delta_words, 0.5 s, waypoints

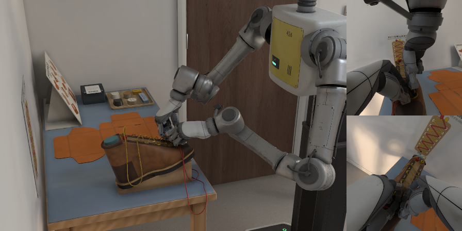R -16 764 1475, 21 98 -3, -94 20 -28, 0, tips 19 45 123, 21 58 124, 7 49 68, -11 46 60. L -8 769 1456, -54 76 36, 83 39 40, 0, tips 18 -44 123, 19 -58 124, 7 -47 76, -11 -43 67. Base. Camera 935, -1 41 91, 100 2 0

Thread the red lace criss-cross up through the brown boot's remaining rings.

R right 0 tipaway 0 open 1t500499500i500501500m500500500r500500500 L down 1t501492497i501505498m500500498r500499497
